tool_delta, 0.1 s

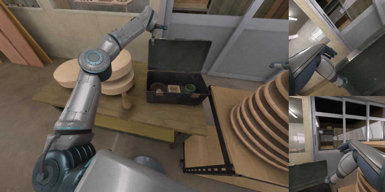R 384 114 250, -25 51 82, 63 -56 54, 93, tips 15 -10 122, 21 103 119, 4 105 123, -13 105 119, -28 102 98. L 65 271 727, 8 93 36, -16 37 -91, 85, tips 15 3 122, 21 -96 121, 4 -97 123, -13 -97 120, -28 -96 101. Camera 644, 0 79 62, 100 0 0

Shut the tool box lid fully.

R500500500 L499500533500500500498t499498500i500501500m500501500r500501500l500499500
